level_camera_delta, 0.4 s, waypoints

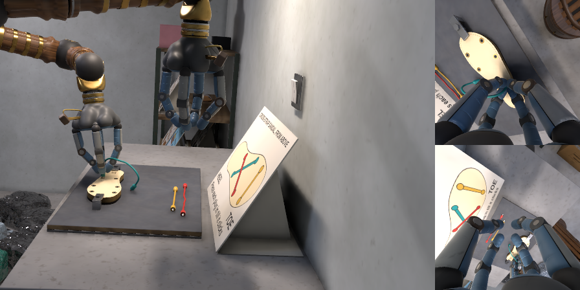R -47 196 1040, 0 100 0, -98 0 22, 30, tips 0 -25 179, 25 0 179, 0 25 179, -25 0 179. L -301 397 1307, 17 97 -17, -97 14 -20, 4, tips 0 10 180, 12 -1 180, -1 -14 180, -11 1 179. Camera 468, 2 23 97, 100 -7 0

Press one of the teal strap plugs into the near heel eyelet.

R500500499500500500499t500501499i500500499m500500500r500500500 L499509500507500507496t500493496i489501494m500511495r509500496
